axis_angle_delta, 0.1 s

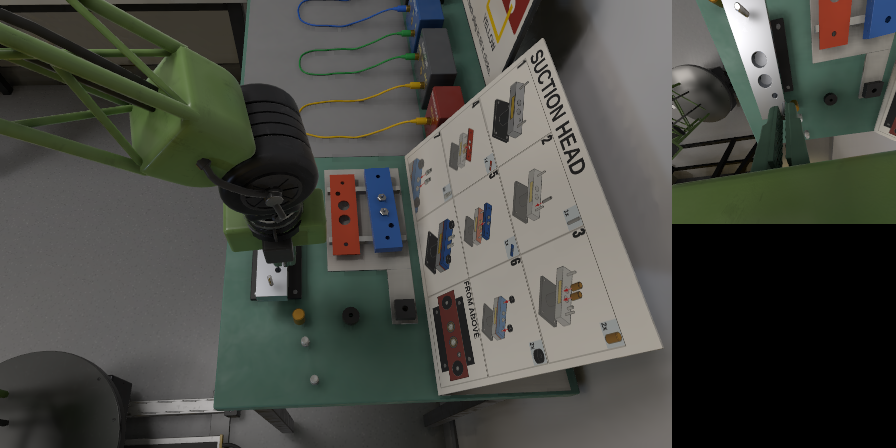R 744 -15 111, 1 0 -100, 98 -18 1, 6. Base. Camera 726 -272 674, 16 45 -88, 95 -30 2

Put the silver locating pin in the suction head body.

position: -1.0 0.6 -1.5; rotation: -0.41 0.57 -0.71 0.7; gripper: 0.0
base: 0.0 0.0 0.0
